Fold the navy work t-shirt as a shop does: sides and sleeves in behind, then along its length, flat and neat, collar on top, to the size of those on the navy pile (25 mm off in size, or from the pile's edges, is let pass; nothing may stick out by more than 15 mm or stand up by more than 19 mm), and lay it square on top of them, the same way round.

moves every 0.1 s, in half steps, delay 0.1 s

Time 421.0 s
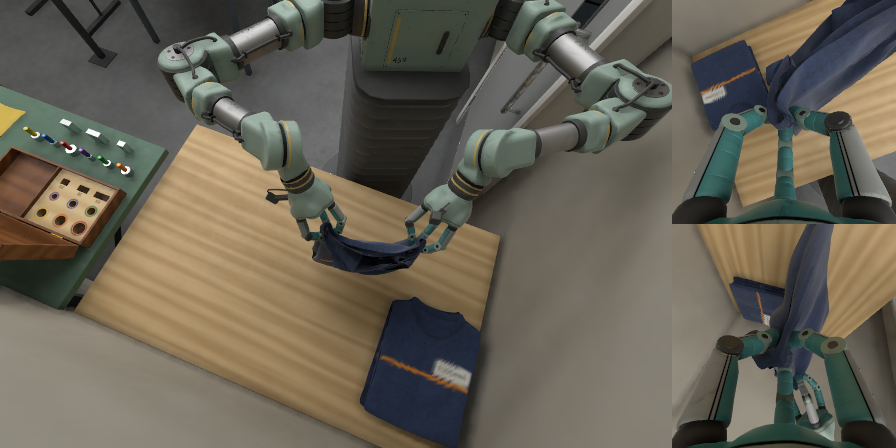C570 R513659297537584459572502569006t500486646i509506644m493506644e443621371 L563660290462578450409478536006t500512645i508493645m491497643e651608344

R523494483490514499500 L519494458482514504500
R519494488492512499500 L516494467483512505500
R513494492494508500500 L512496477488508504500
R510496495496506501500 L509498486
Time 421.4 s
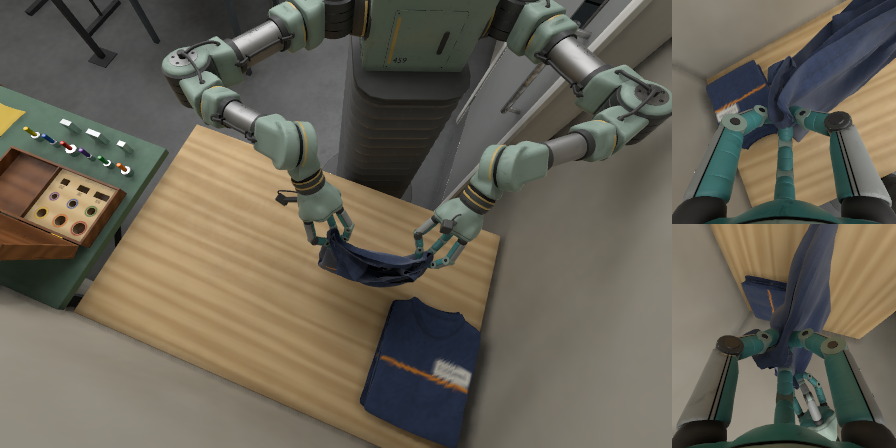C570 R516659294534581453577505564006t500486646i509505644m493506643e444621368 L565659283456572446413480545006t500512645i509493645m491497643e655612344

L506496494495502502500
hold
hold
L501498504500500500500
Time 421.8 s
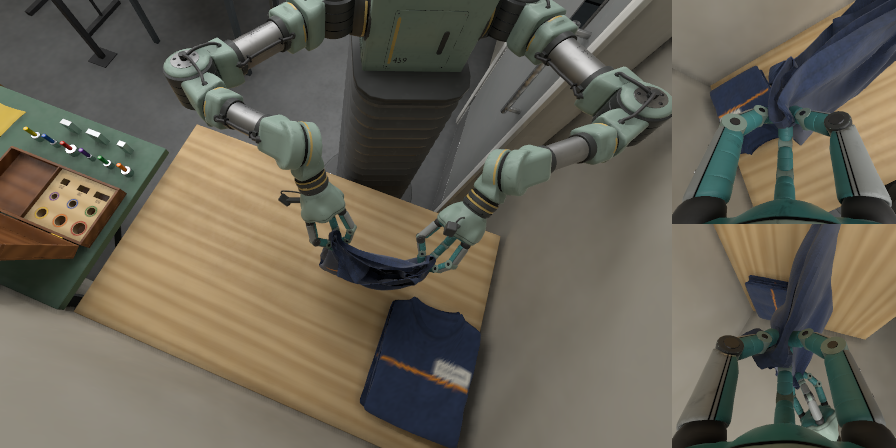C570 R517659293533581451578506562006t500486646i509505644m493506643e445621368 L566659282455570445413480546006t500512645i509493645m491497643e656613345

hold
hold
hold
R503496503 L503496503
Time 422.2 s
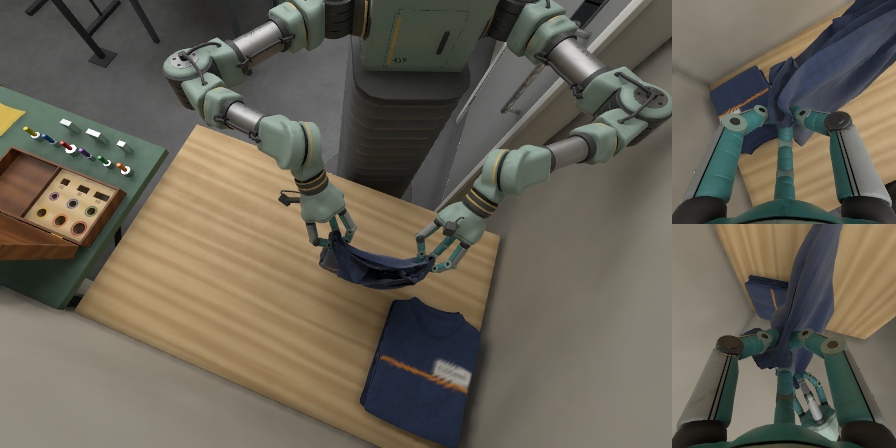C570 R517659293533581451578506563006t500486646i509505644m493506643e445621368 L565659282455571445413480546006t500512645i509493645m491497643e656613345

R504496501 L505496504
hold
hold
R503496503
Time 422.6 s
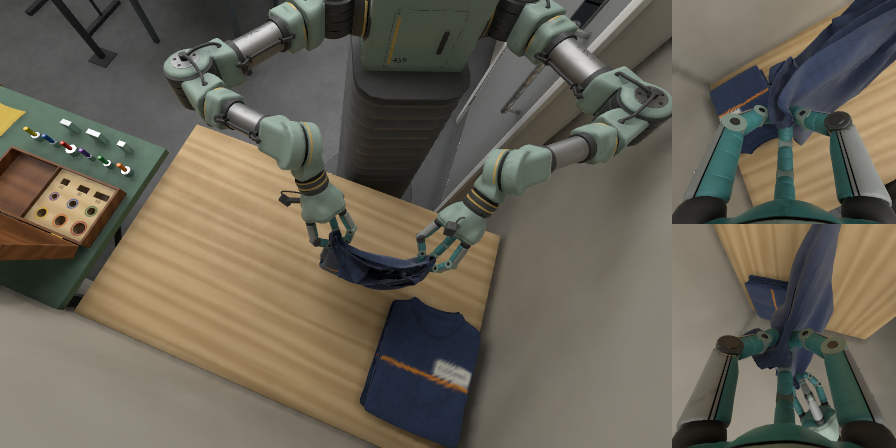C570 R517659293533581451578506563006t500486646i509505644m493506643e445621368 L566659282455571445413480546006t500512645i509493645m491497643e656613345

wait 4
R504496499 L504496499
R506496496498500499500 L506496494496500501500
R509496486494502500500 L510496484492500504500
R514496477491502501500e514500484 L513498475488500504500
R518496466489502500500e521500478 L516498465485500507500
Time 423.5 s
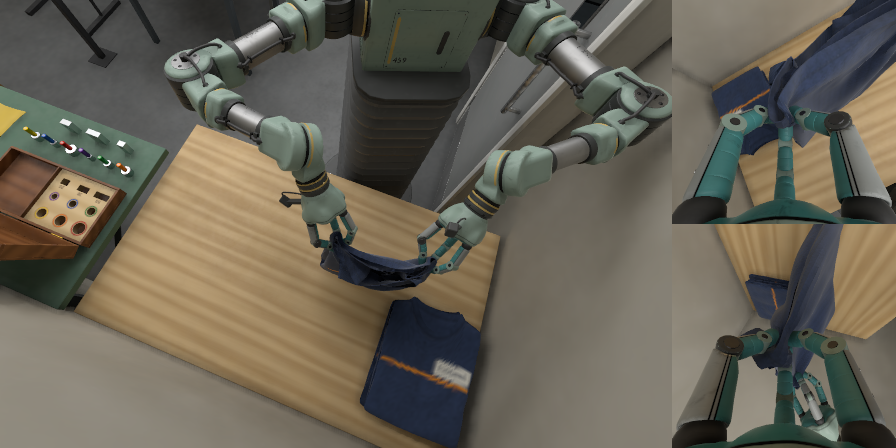C570 R518659292533580450578506562006t500486646i509505644m493506643e446622367 L566659280455569444413481546006t500512645i509493645m491497643e657614345

R520494460487502500500 L520496460482500509500
R521496457487502502500 L521498457480500508500
R521496457487502502500 L522498455480500508500
R523496457485500501500 L522496455480500508500
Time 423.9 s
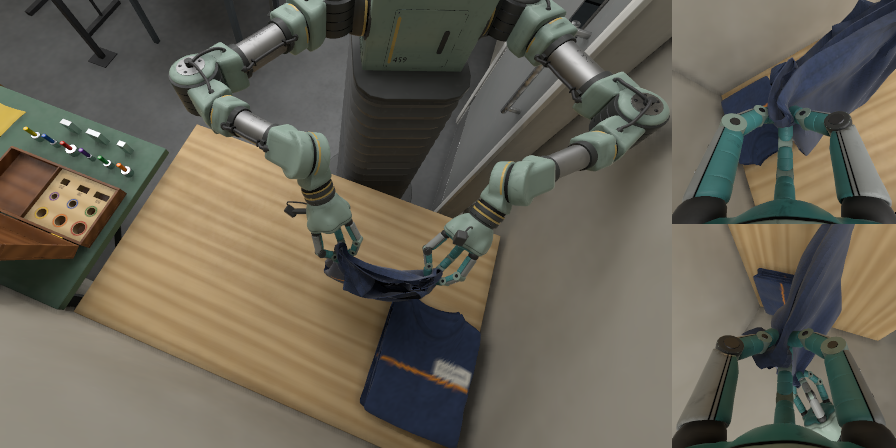C570 R521659284532577444579511561006t500486646i509505644m493506643e449622363 L569659272452561437414482548006t500512645i509493645m491497643e659619345

R521496457485500501500 L522498455480500508500
R521496457485500501500 L522498455482500509500
R520496454485500501500 L522498455482500509500
R522496455485500501500 L523498453482500509500
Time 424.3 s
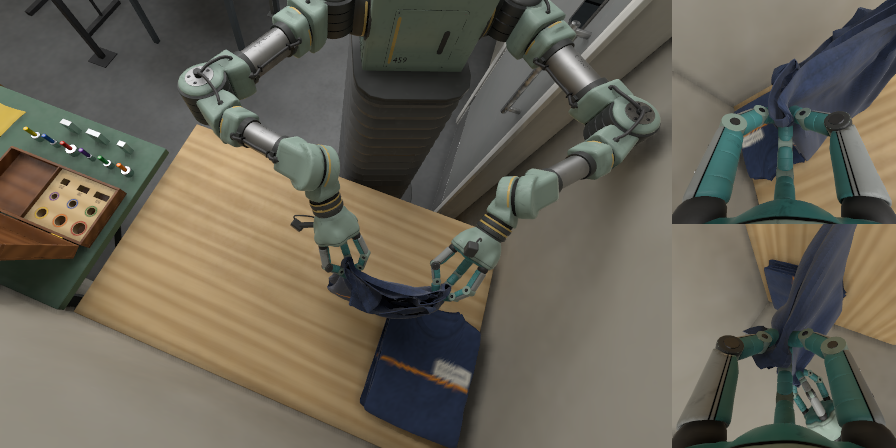C570 R524658276532572439578516560006t500486646i509505644m493506643e453624359 L572659264449552431415483550006t500512645i509493645m491497643e660625345

R521496452485500501500 L523498453482500509500
R523496453485500501500 L523498453483498507500
R521498452485500501500 L522498455483498507500
R523498453485498501500 L522498455483498507500
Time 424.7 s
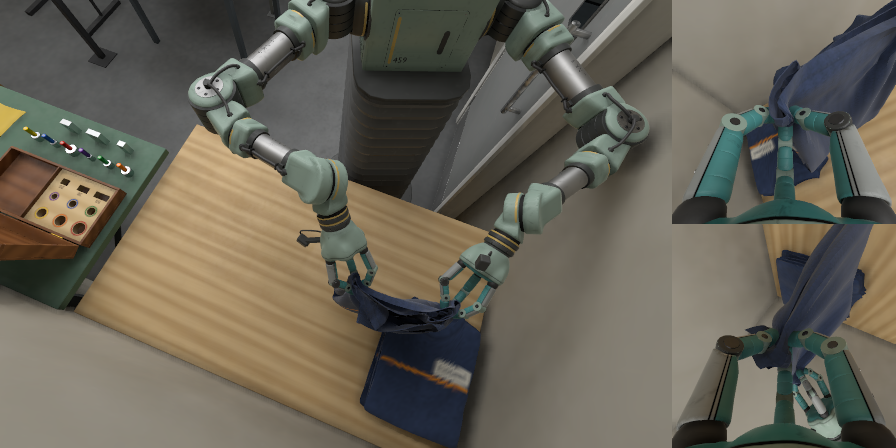C570 R528658268532567433578522558006t500486646i508505644m493506643e458626355 L576659255447543427416484551006t500512645i509493645m491497643e660630345

R521498452485498501500 L523498453483500507500
R523498451485498501500e536514476 L523500453483500507500
R523496451485498501500e538510475 L523498453483498507500
R520496454485498499500 L521498459485498505500
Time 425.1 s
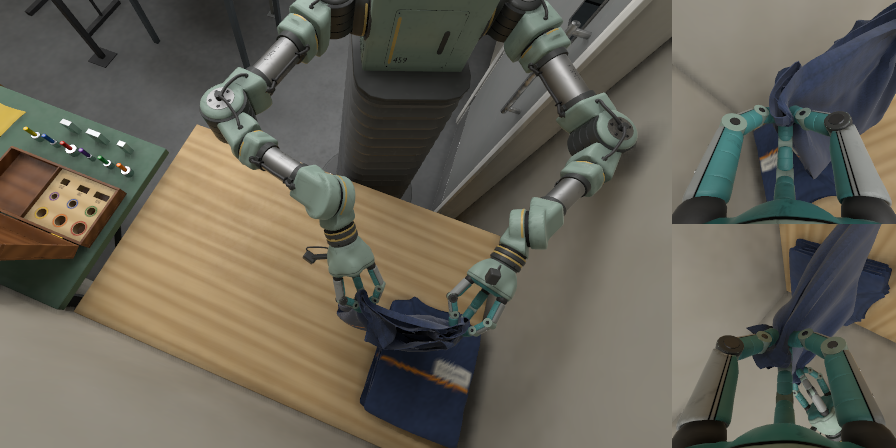C570 R532658257532561427577528557006t500486646i508505644m493506643e463628351 L580659245446533423416486553006t500512645i509493645m491497643e658634345

R518496460487498500500 L519498464487498506500
R512498470489498500500 L516498474
R511496481 L510498484493498502500
hold
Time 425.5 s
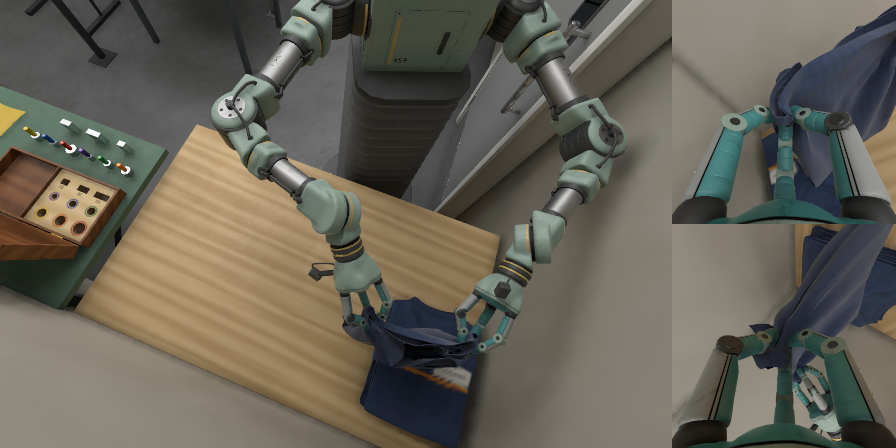C570 R534658251533557424576531557006t500486646i508505644m493506643e467630349 L583659240446527421416486553006t500512645i509493645m492497643e656636344

hold
R501496503498500499500 L501498504499500502500
hold
hold
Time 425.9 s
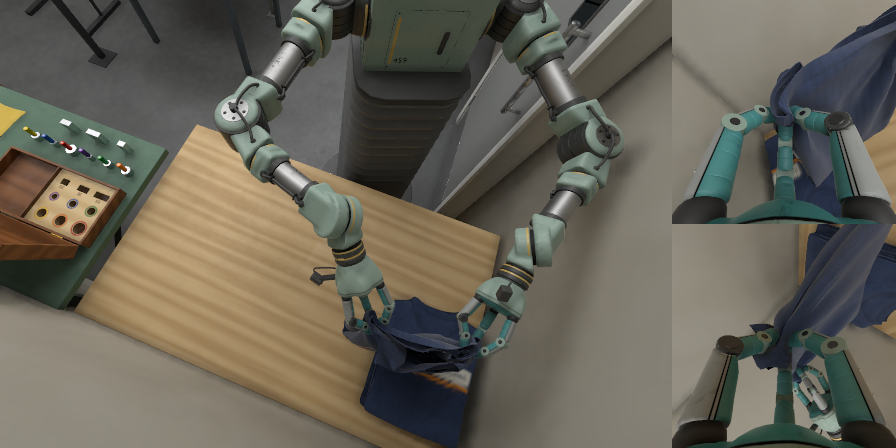C570 R534658250533556424576532556006t500486646i508505644m493506644e468630349 L583659239446526420416487553006t500512645i509493645m492497643e655637344

hold
hold
L499496508i491507494
hold
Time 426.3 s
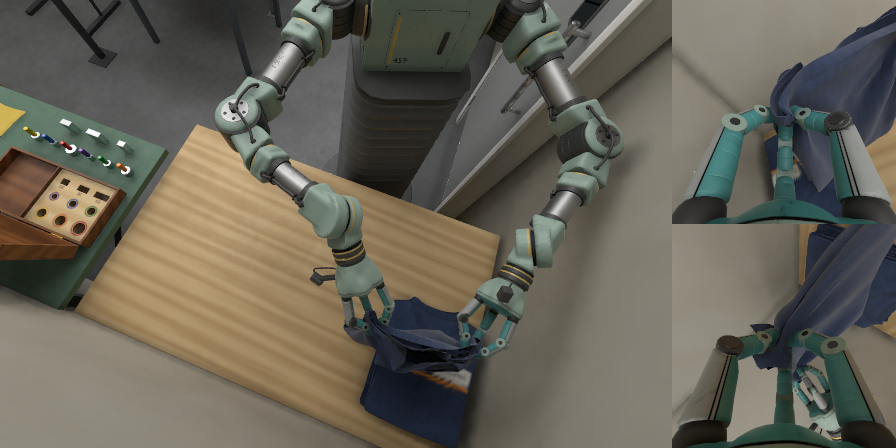C570 R534658250533556424576532556006t500486646i508505644m493506644e468630349 L583659238446526420416487553006t500512645i509493645m492497643e655637344

R500496506
hold
hold
hold
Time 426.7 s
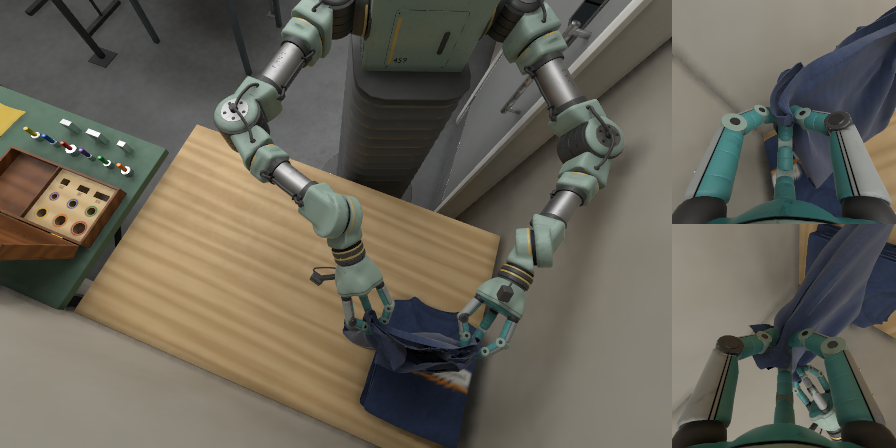C570 R534658250533556424576532556006t500486646i508505644m493506644e468630349 L583658239446526420416487553006t500513645i509493645m492497643e655637344

hold
hold
hold
hold
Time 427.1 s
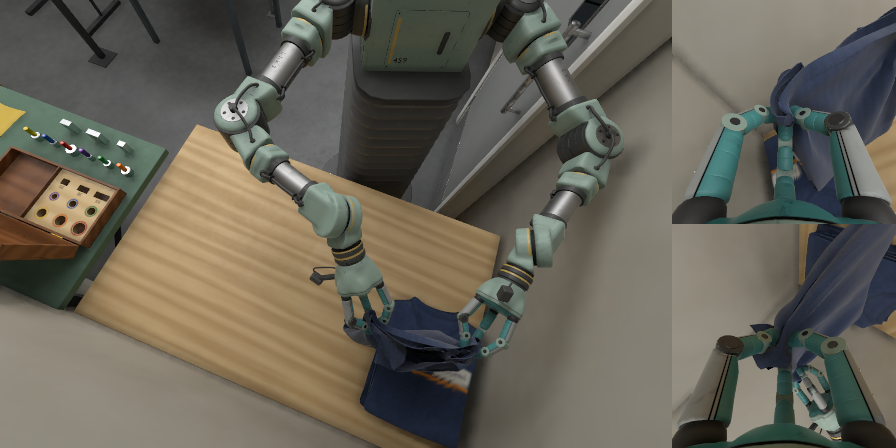C570 R534658250533556424576532556006t500486646i508505644m493506644e468630349 L583659239446526420416487553006t500513645i509493645m492497643e655637344

Le491508497
Le490524499
Le489540502
Le486546504
